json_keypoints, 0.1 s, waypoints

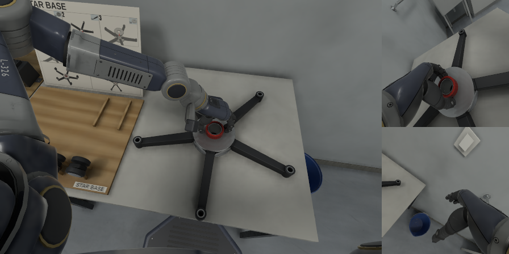R 464 -427 315, 0 0 -100, 100 0 0, 96, tips 15 -12 123, 21 106 124, 4 106 125, -13 107 122, -28 104 102. L 421 -15 57, 0 1 -100, -28 96 1, 64, tips 16 -7 124, 24 -86 125, 6 -87 125, -10 -41 66, -22 -39 59. Base. Head 9 58. Camera 102 10 571, 52 8 -85, 16 -99 0
{"right": {"points": [463.7, -426.8, 434.5, 405.6, -427.2, 314.6, 521.6, -427.1, 314.4], "thumb": [14.9, -12.0, 123.1], "index": [21.1, 105.7, 124.2], "middle": [4.0, 106.3, 125.3], "ring": [-12.5, 106.7, 121.6], "little": [-28.1, 104.4, 102.2]}, "left": {"points": [421.6, -16.3, 177.0, 409.7, 25.0, 57.3, 433.2, -56.0, 56.7], "thumb": [15.6, -7.0, 124.4], "index": [23.9, -86.3, 125.2], "middle": [6.4, -86.6, 125.5], "ring": [-9.6, -40.6, 66.1], "little": [-21.7, -39.3, 59.3]}, "base": [0.0, 0.0, 0.000], "head": [0.158, 1.012]}

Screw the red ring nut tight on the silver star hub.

{"right": {"points": [462.2, -426.3, 434.0, 404.8, -428.3, 313.7, 520.8, -427.2, 314.3]}, "left": {"points": [421.6, -15.7, 177.8, 400.4, 21.2, 57.9, 441.1, -52.9, 57.7], "thumb": [15.6, -6.3, 124.5], "index": [23.9, -86.1, 125.2], "middle": [6.5, -87.3, 125.4], "ring": [-9.6, -40.6, 66.2], "little": [-21.5, -39.5, 58.4]}, "base": [0.0, 0.1, 0.000], "head": [0.161, 1.011]}
